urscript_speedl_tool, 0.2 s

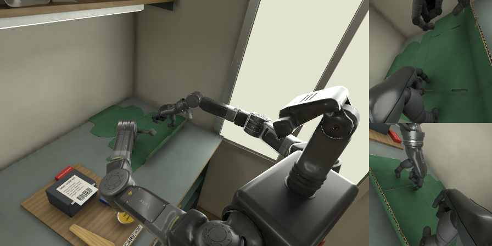R -18 684 911, -18 98 10, -98 -18 -1, 30, tips 17 16 107, 16 77 108, 7 44 74, -10 41 66, -22 39 60. L -140 757 814, 0 100 2, 4 2 -100, 40, tips 11 -11 120, 15 -87 122, 6 -44 75, -10 -40 66, -21 -39 60. Base. Camera 1621, 8 58 81, 99 -14 0

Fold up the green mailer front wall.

speedl(in_tool([-0.089, 0.017, 0.096, 0.00, 0.03, -0.37]), a=5) # right
rq_move(177) # right
set_thumb([0.001, 0.007, 0.002]) # right
set_index([0.000, 0.000, 0.000]) # right
set_middle([0.000, 0.000, 0.000]) # right
set_ring([0.000, 0.000, 0.000]) # right
set_little([0.000, 0.000, 0.000]) # right
speedl(in_tool([-0.003, -0.001, 0.002, 0.00, 0.00, 0.00]), a=5) # left
rq_move(143) # left
set_thumb([0.000, 0.000, 0.000]) # left
set_index([-0.003, -0.006, -0.005]) # left
set_middle([0.000, 0.000, 0.000]) # left
set_ring([0.000, 0.000, 0.000]) # left
set_little([0.000, 0.000, 0.000]) # left
set_base([0.000, 0.000, 0.00])
